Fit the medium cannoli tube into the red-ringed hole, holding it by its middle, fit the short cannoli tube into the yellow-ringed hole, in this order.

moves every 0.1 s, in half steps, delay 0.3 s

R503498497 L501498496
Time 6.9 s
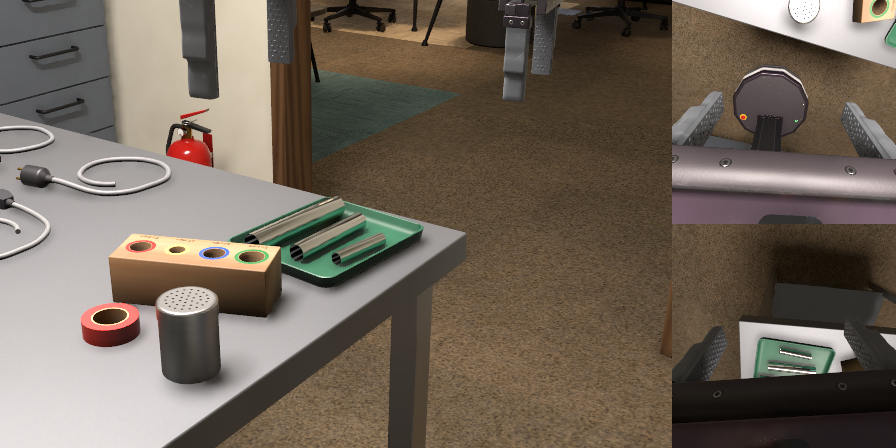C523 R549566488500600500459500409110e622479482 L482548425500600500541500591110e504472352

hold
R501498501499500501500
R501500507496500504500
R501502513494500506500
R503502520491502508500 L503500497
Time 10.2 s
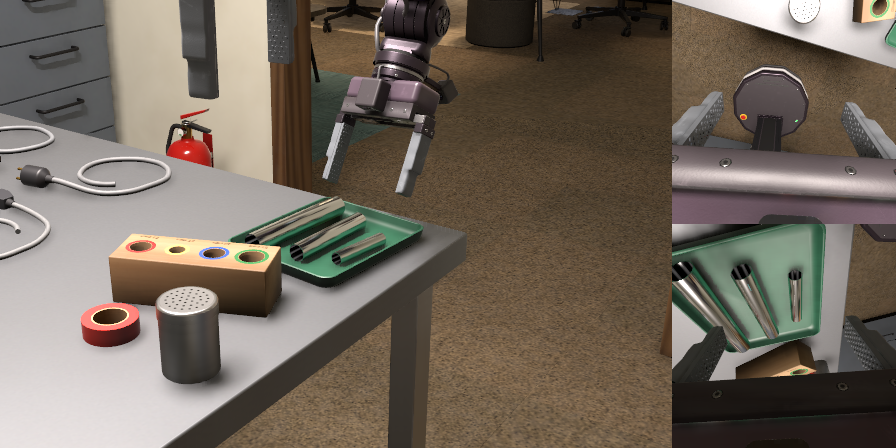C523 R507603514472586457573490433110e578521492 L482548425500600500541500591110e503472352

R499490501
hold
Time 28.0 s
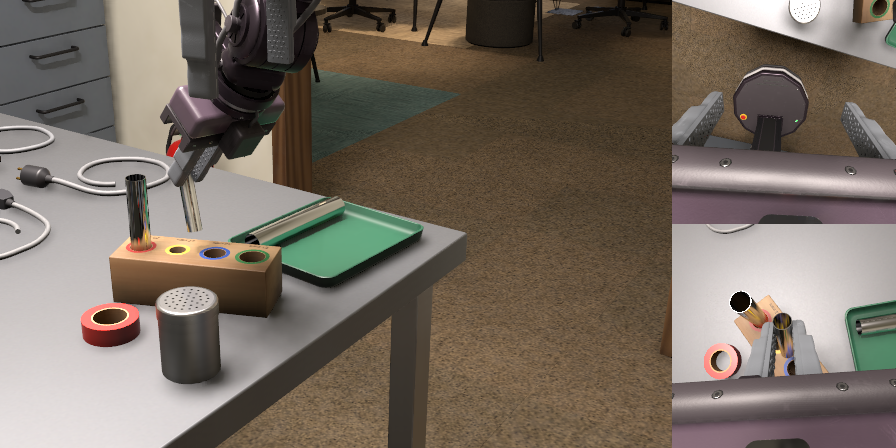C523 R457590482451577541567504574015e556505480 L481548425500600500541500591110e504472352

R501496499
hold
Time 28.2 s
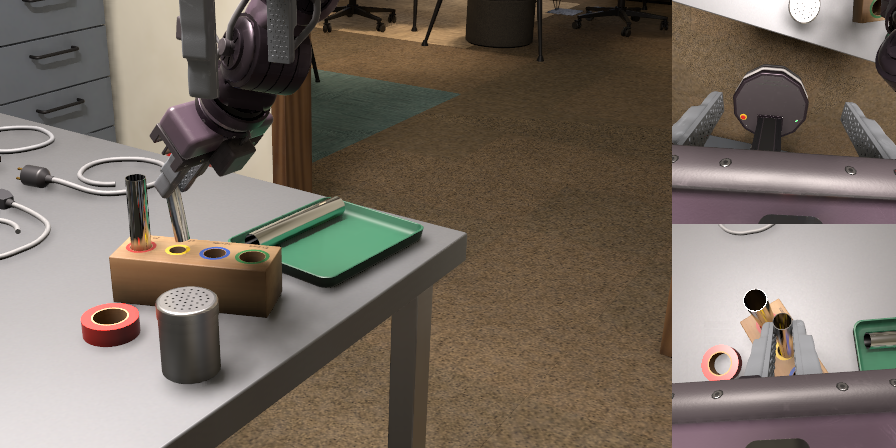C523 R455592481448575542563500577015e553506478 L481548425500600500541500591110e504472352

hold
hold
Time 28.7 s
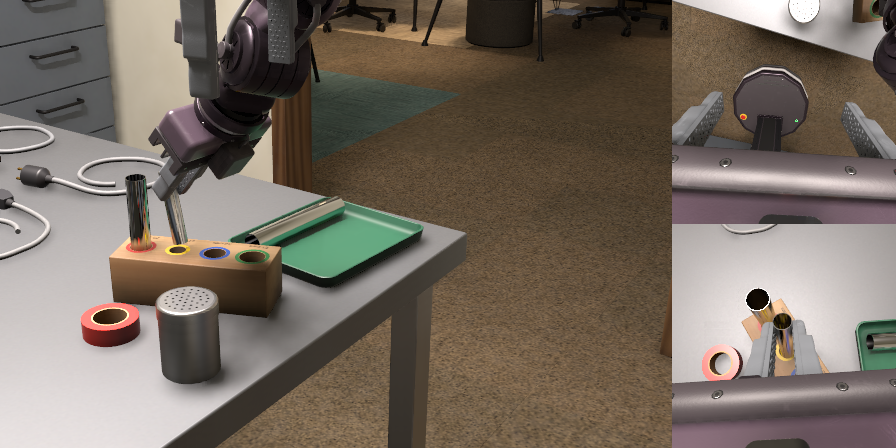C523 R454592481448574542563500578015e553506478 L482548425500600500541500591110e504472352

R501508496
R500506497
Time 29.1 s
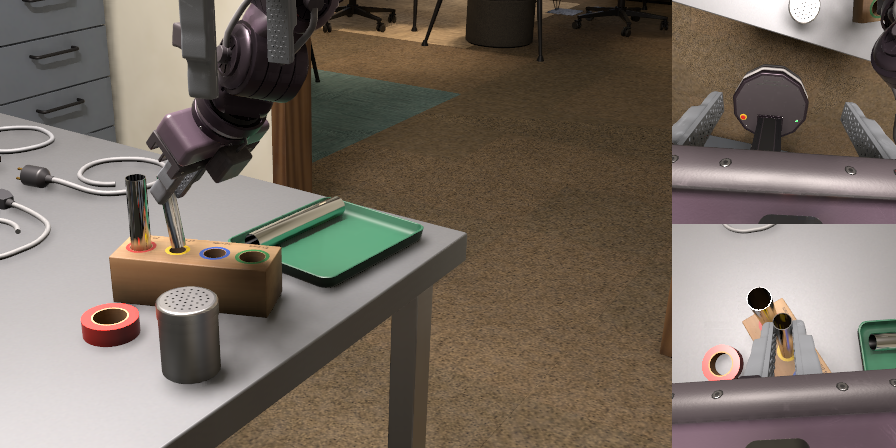C523 R454593480448575542563500578015e552507478 L481548425500600500541500591110e504472352

R497498500
R500500500503498503500
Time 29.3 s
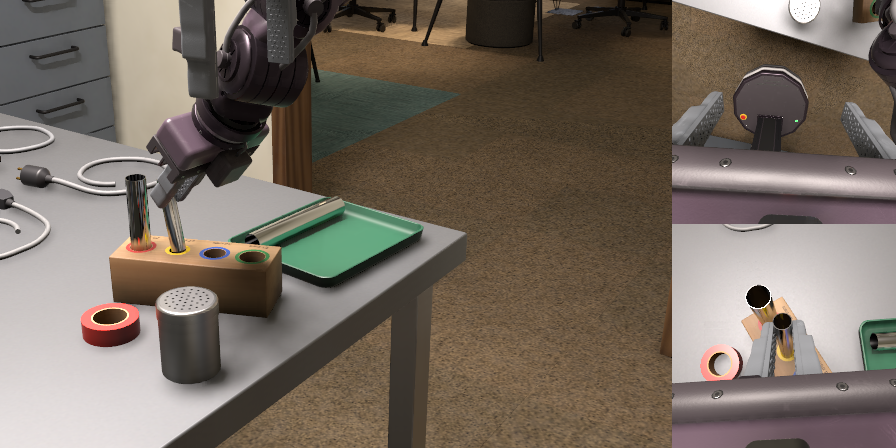C523 R454594481448574542563500578015e552507478 L481548425500600500541500591110e504472352

R504500496507500507500
R507500493508500509500
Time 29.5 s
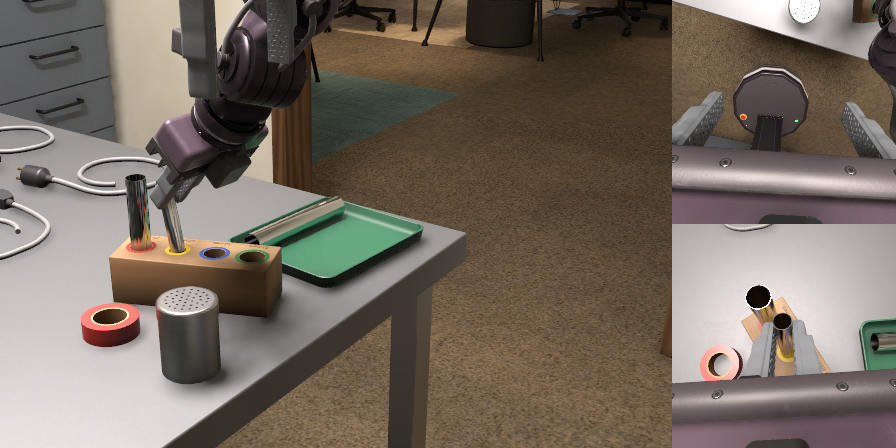C523 R453595481448574542563500578015e552508477 L481548425500600500541500591110e504472352

R507502493510500510500
R507502493508500511500
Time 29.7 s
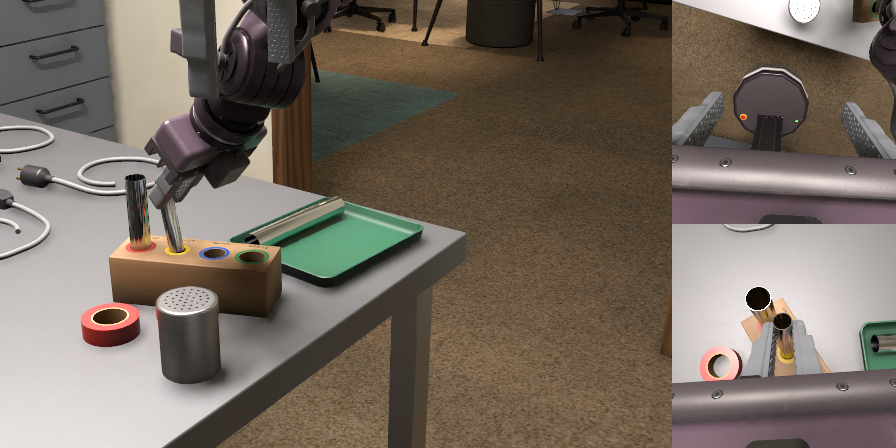C523 R453595481447574542563500578015e552508478 L482548425500600500541500591110e504472352

R507502493507500510500
R507502493507500510500
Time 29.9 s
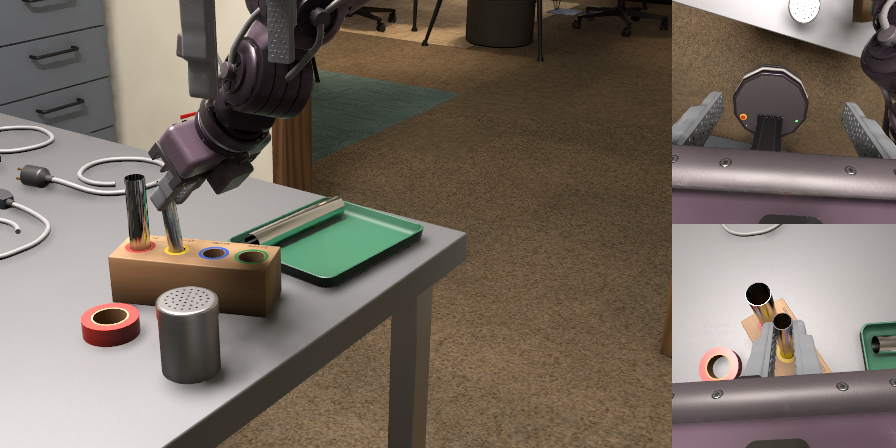C523 R454595480445571545563500578015e552508478 L482548425500600500541500591110e504472352

R507504493507500507500
R506504494506500506500
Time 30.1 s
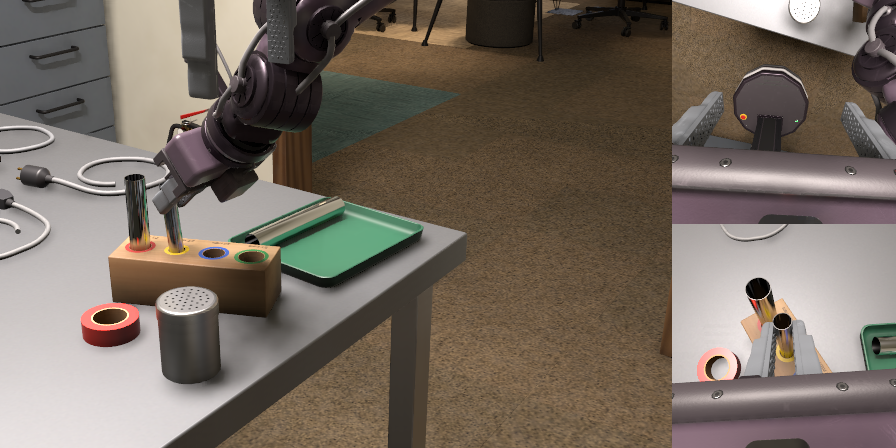C523 R454596480442567547563500578015e553509478 L481548425500600500541500591110e504472352

R506506494506500506500
R506508494
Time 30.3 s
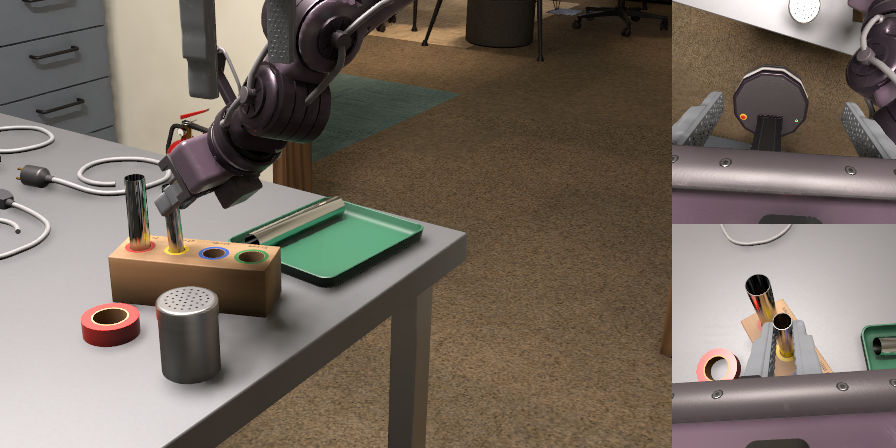C523 R455596479440563549563500578015e553509479 L482548425500600500541500591110e504472352

R504508496501500501500
R501508496
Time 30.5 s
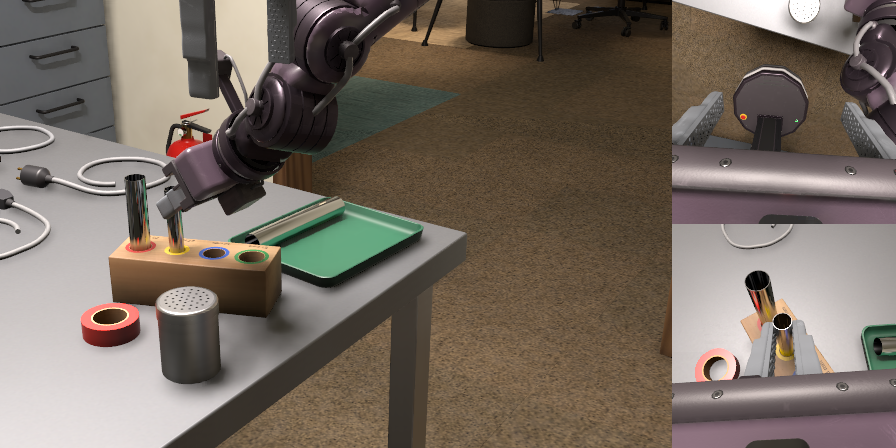C523 R455597479438561550563500578015e553510479 L482548425500600500541500591110e504472352

R500508497
R501508499
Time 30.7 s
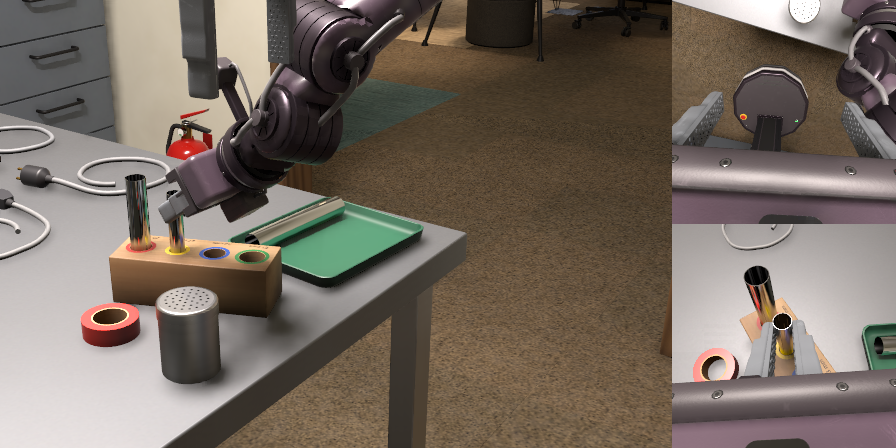C523 R456598479437559551563500578015e553511478 L481548425500600500541500591110e504472352

R503508497
R501510496
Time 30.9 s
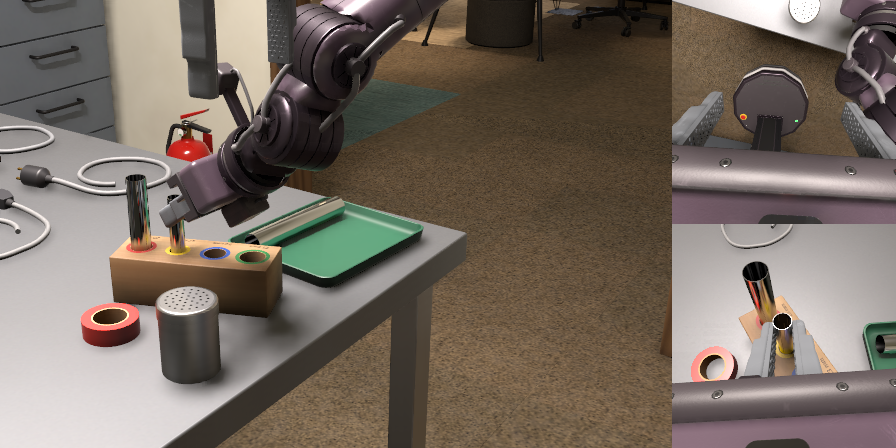C523 R456599479437559551563500578015e552511478 L481548425500600500541500591110e504472352

R500510497
R501508499
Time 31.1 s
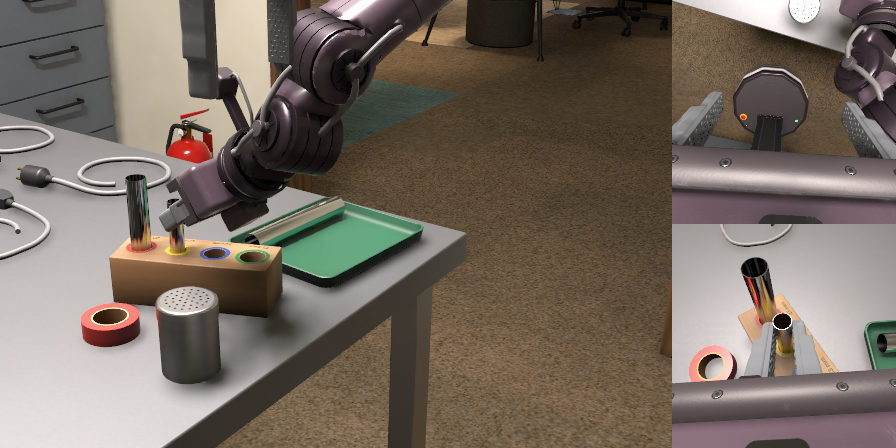C523 R456600479437559551563500578015e552512478 L482548425500600500541500591110e504472352

R503508497e497514500
R501508496e499518501
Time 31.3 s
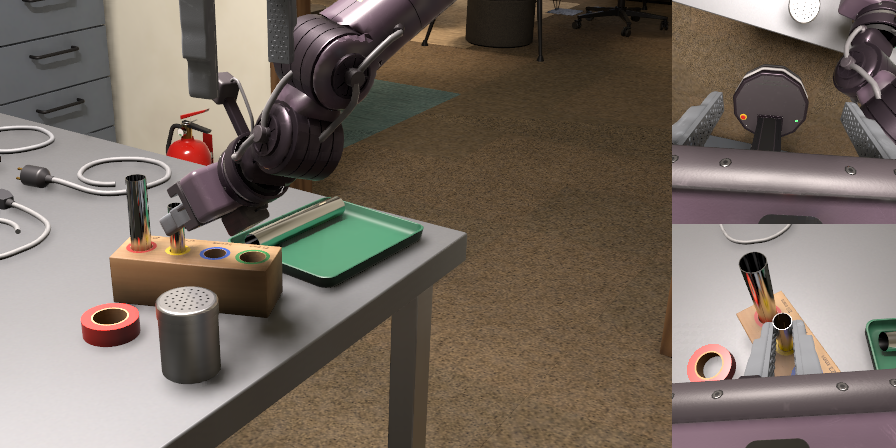C523 R456602479437559551563500578015e552512478 L482548425500600500541500591110e504472352

R501508499
R501508499
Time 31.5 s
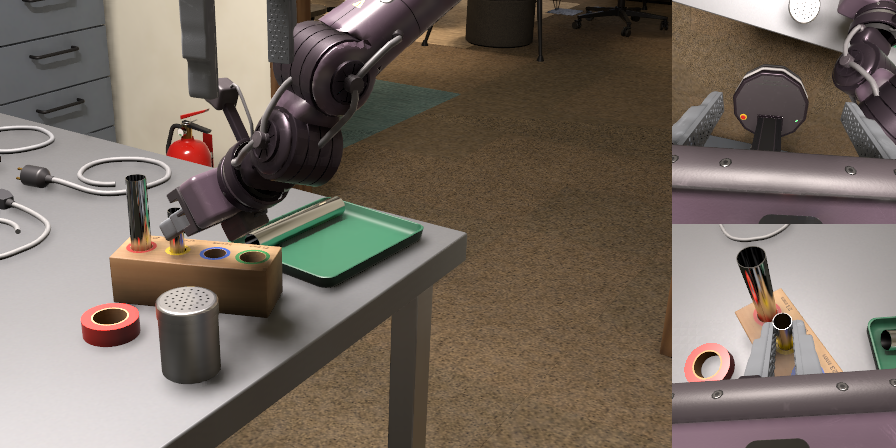C523 R456603479437559551563500578015e552513478 L481548425500600500541500591110e504472352

R503508497
hold
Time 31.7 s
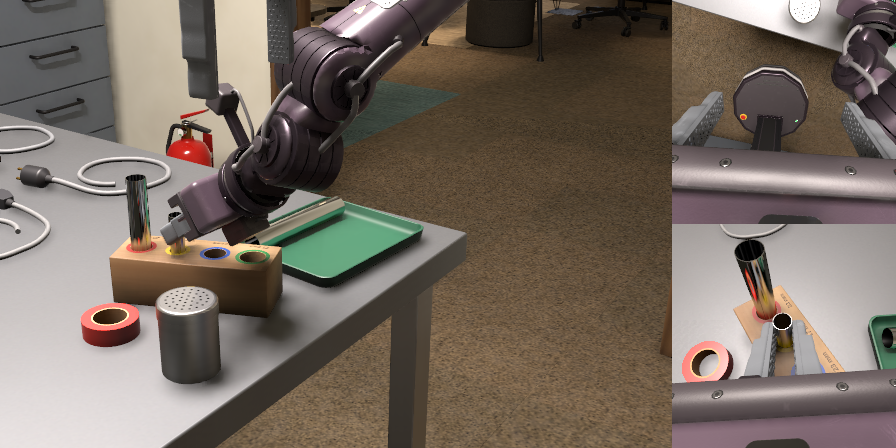C523 R456604479437559551563499578015e552515478 L481548425500600500541500591110e504472352

hold
R500502497500500500514
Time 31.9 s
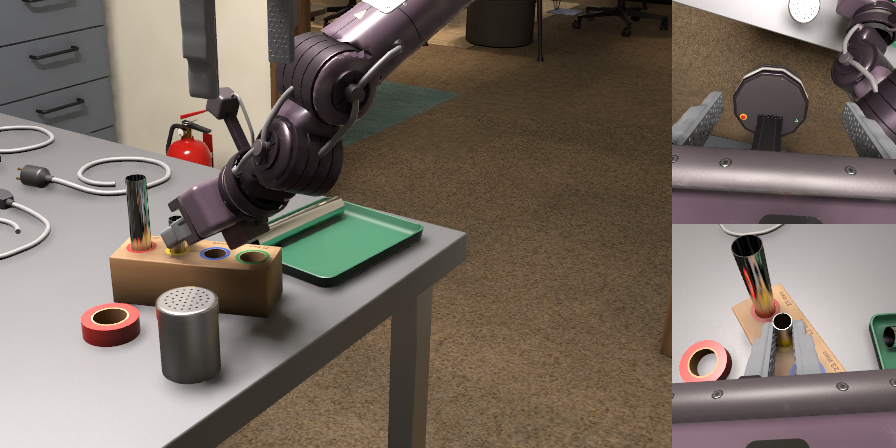C523 R456605479437559551563500578015e552516478 L482548425500600500541500591110e503472352

hold
hold
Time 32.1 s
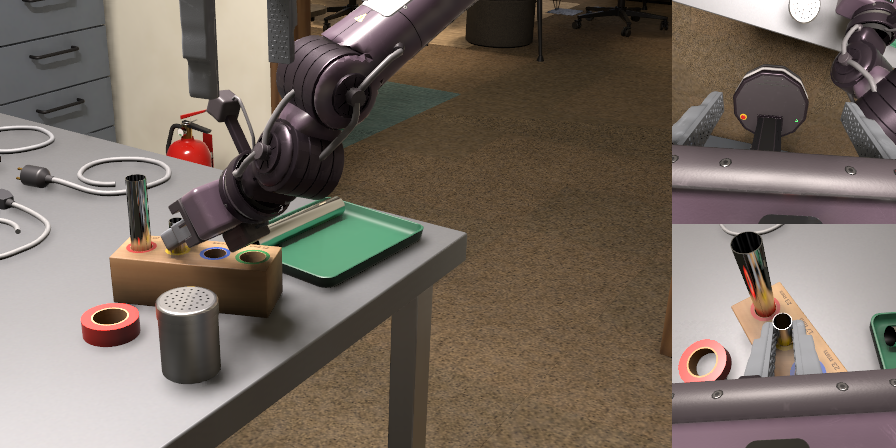C523 R456605479437558551563500578015e552516478 L482548425500600500541500591110e503472352

hold
hold
hold
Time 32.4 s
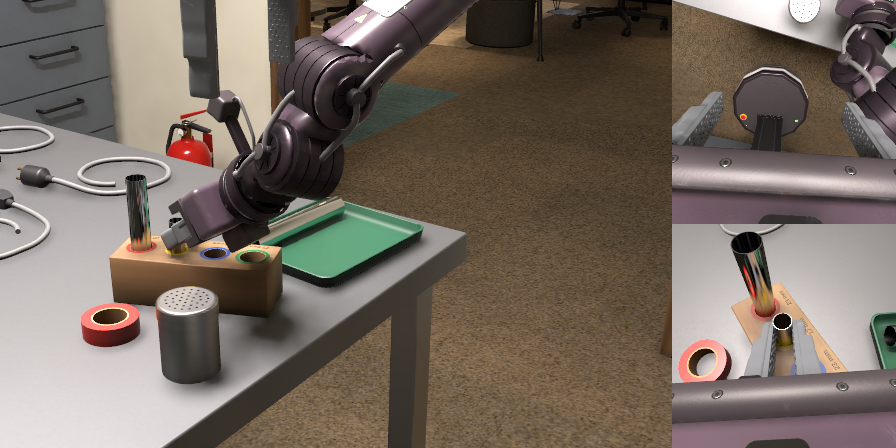C523 R456605479437558551563500578015e552516478 L482548425500600500541500591110e503472352

R507488493
R518476485
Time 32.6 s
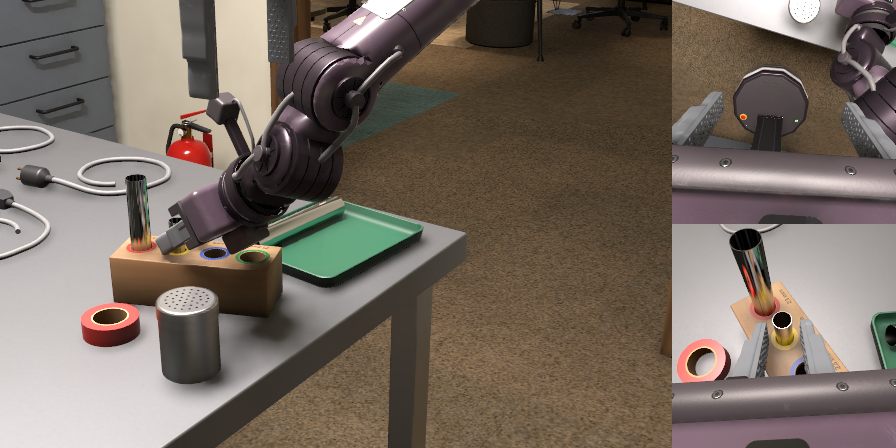C523 R456606479437559551563500578029e551516478 L481548425500600500541500591110e504472352

R528460478
R533440473
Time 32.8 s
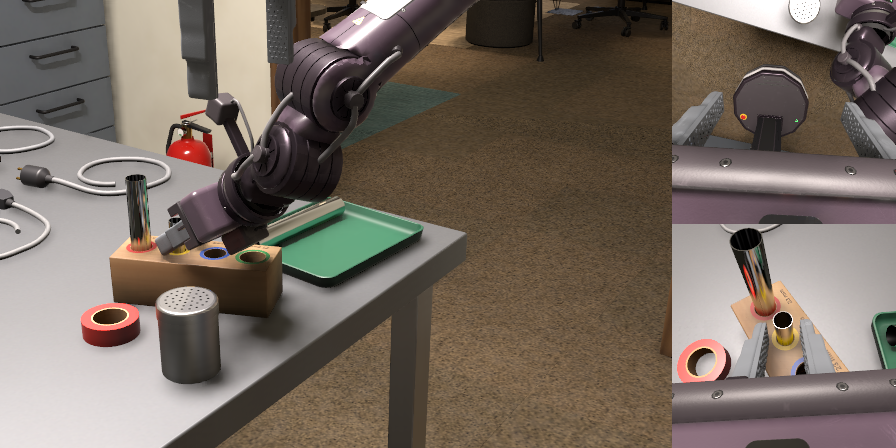C523 R456606479437559551563500578029e552516478 L481548425500600500541500591110e503472352

R531426472500500500540
R530424473500500500540
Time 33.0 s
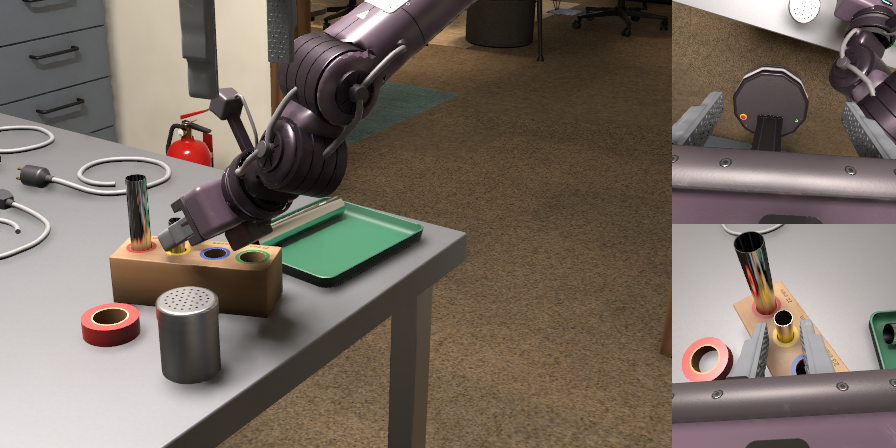C523 R457604477437559551563500578029e553515479 L481548425500600500541500591110e504472352

R527430476501500499540
R521442482501502499540
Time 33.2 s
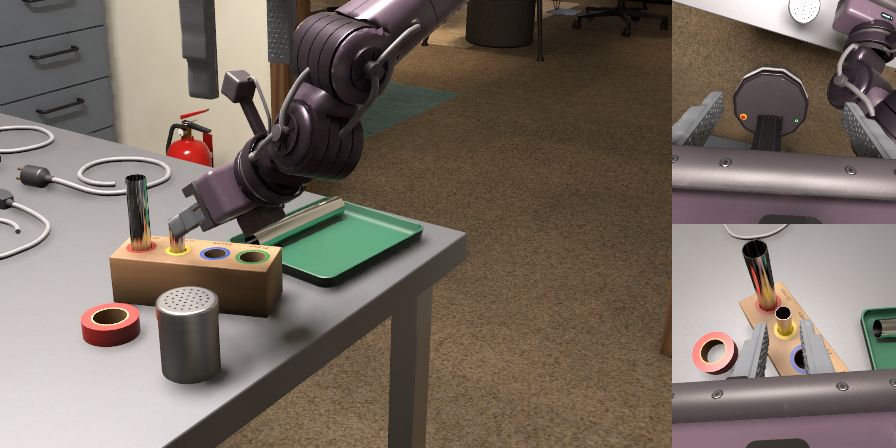C523 R461598475437559551563500578029e556512481 L481548425500600500541500591110e503472352

R514462486500502500540
R507482493500500500533
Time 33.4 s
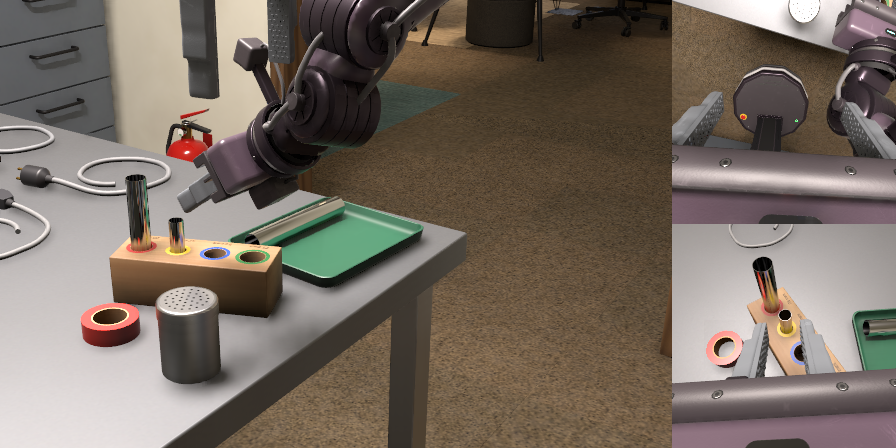C523 R464589472437559550562500578029e558510483 L482548425500600500541500591110e503472352

R503494497
hold
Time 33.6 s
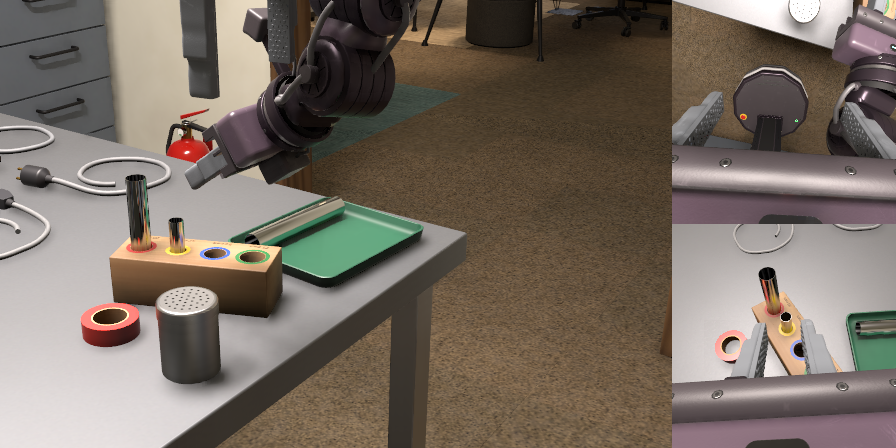C523 R467583470437559551563500578037e560508483 L482548425500600500541500591110e503472352

hold
hold
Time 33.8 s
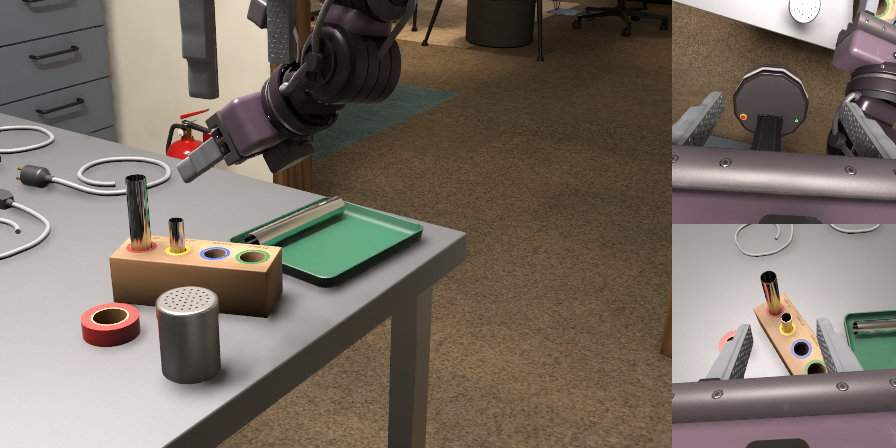C523 R467581469437559551563500578066e560507484 L481548425500600500541500591110e504472352

hold
hold
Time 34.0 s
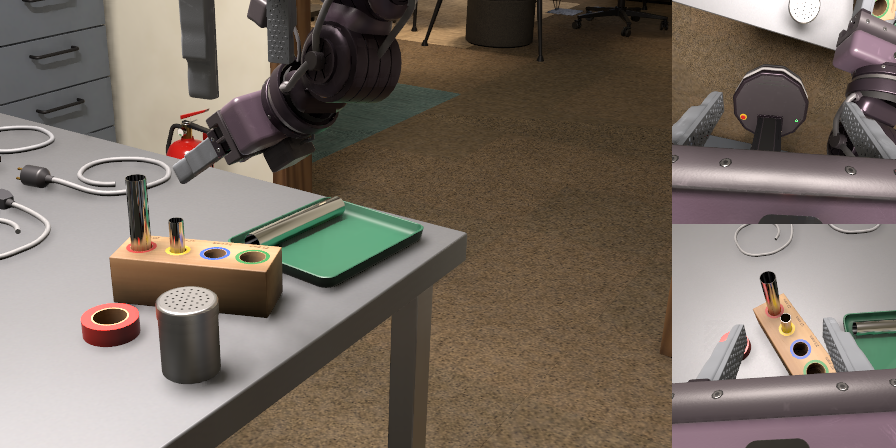C523 R467581470437559551563500578070e560507484 L481548425500600500541500591110e504472352

hold
hold
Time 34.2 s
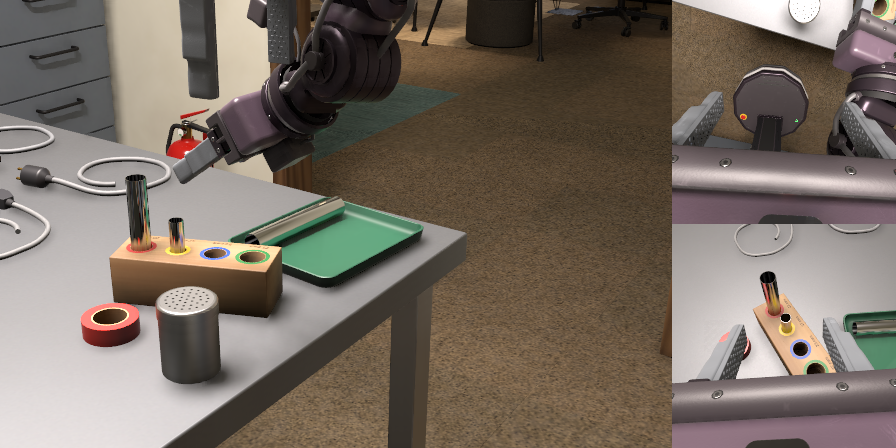C523 R467581469437559551563500578070e560507484 L482548425500600500541500591110e503472352

hold
hold
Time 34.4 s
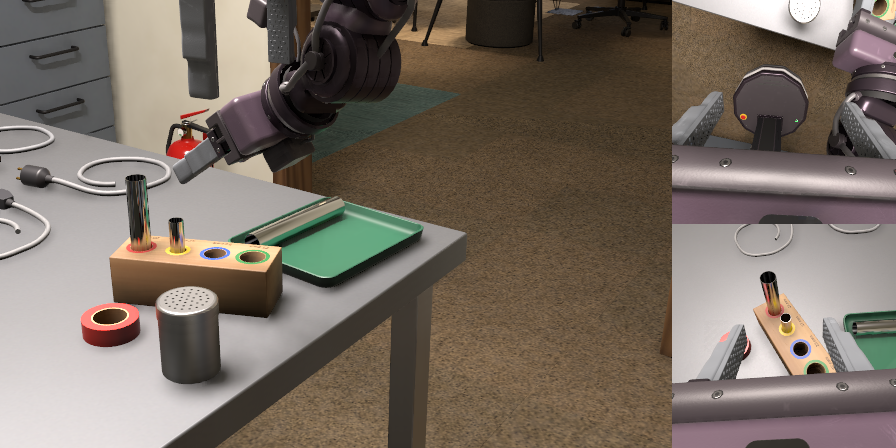C523 R467581469437559551563500578070e560507484 L482548425500600500541500591110e503472352

hold
hold
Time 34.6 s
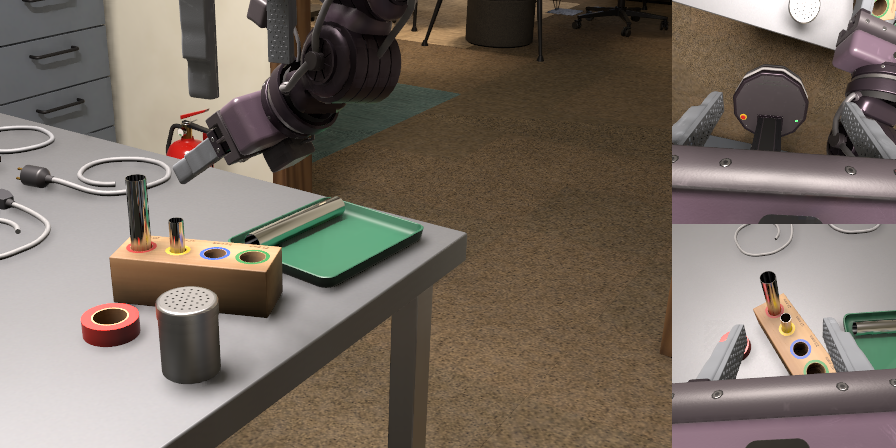C523 R467581469437559551563500578070e560507484 L482548425500600500541500591110e503472352

done
